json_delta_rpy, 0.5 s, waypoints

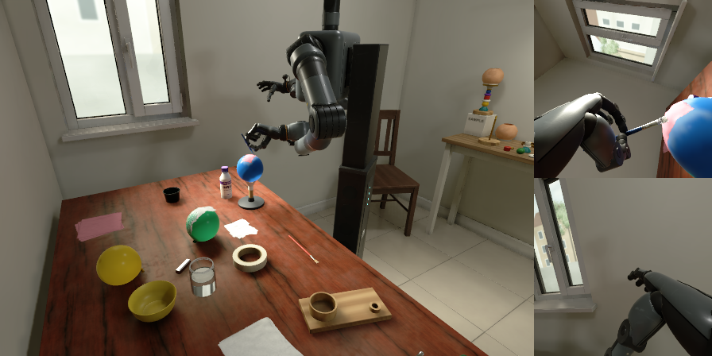R 533 -318 402, 67 48 -56, 72 -61 34, 96, tips 17 -36 107, 32 130 106, 6 131 107, -20 131 104. L 275 246 288, 48 66 -58, -79 5 -61, 0, tips 17 -37 107, 24 -52 109, 6 -45 63, -14 -43 56. Base. Camera -357 1213 648, 45 -80 -40, -87 -49 -1

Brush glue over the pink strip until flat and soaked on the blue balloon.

{"right": {"position": {"x": 0.1, "y": 0.7, "z": 0.1}, "thumb": {"thumb_x": -0.3, "thumb_y": -1.0, "thumb_z": -1.6}, "index": {"index_x": -0.1, "index_y": -0.4, "index_z": 0.2}, "middle": {"middle_x": 0.0, "middle_y": 0.0, "middle_z": -0.1}, "ring": {"ring_x": 0.4, "ring_y": 0.9, "ring_z": -0.1}}, "left": {"position": {"x": 4.2, "y": -13.1, "z": -6.0}, "rotation": {"roll": 7.4, "pitch": 1.2, "yaw": 0.1}, "thumb": {"thumb_x": 1.0, "thumb_y": -3.3, "thumb_z": -1.3}, "index": {"index_x": 0.0, "index_y": 4.2, "index_z": -2.7}, "middle": {"middle_x": 0.0, "middle_y": 0.0, "middle_z": -0.1}, "ring": {"ring_x": 0.1, "ring_y": 0.0, "ring_z": 0.4}}}
